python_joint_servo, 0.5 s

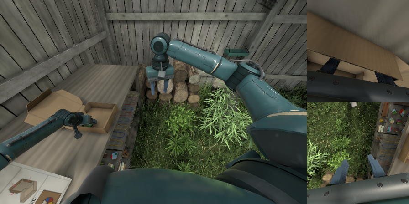R joints 79 44 -68 97 84 -106 59, 481 -224 1082, 0 -1 -100, 16 99 -1, 50. L joints 62 28 -83 63 56 -46 29, 641 181 841, 48 -12 -87, 24 97 0, 78. Torso joints 474. Base. Camera 105 -33 1407, 67 -29 -69, -39 -92 0
right.servo_j([1.379, 0.775, -1.179, 1.697, 1.458, -1.848, 1.037])
right.gripper.move(0.050)
left.servo_j([1.075, 0.492, -1.446, 1.092, 0.981, -0.805, 0.510])
left.gripper.move(0.078)
torso.move(0.474)
base.move(0.000, 0.000, 0.000)

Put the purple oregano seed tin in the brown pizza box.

left.servo_j([1.224, 0.577, -1.407, 1.224, 1.064, -1.079, 0.441])
